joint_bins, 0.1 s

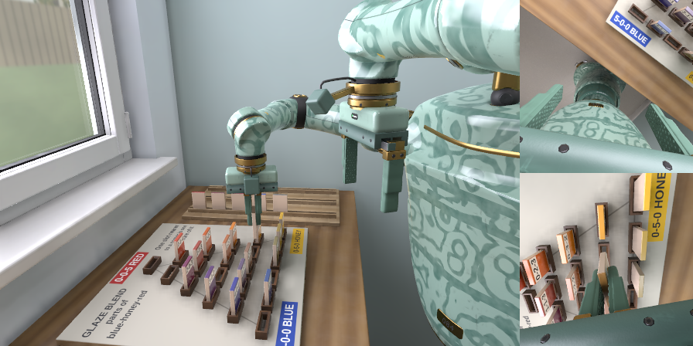R joints 115 70 -98 123 -121 111 121, 427 -314 111, -1 -1 -100, -97 25 0, 7. L joints 140 11 -86 109 -86 107 -120, 329 -14 275, 0 0 -100, -7 -100 0, 110. Torso joints 230. Base. Camera 611 428 466, -25 -92 -31, -96 28 -4

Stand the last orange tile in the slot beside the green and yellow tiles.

123 127 128 128 125 124 141 0 128 128 128 128 128 128 128 255 128 128 128 128
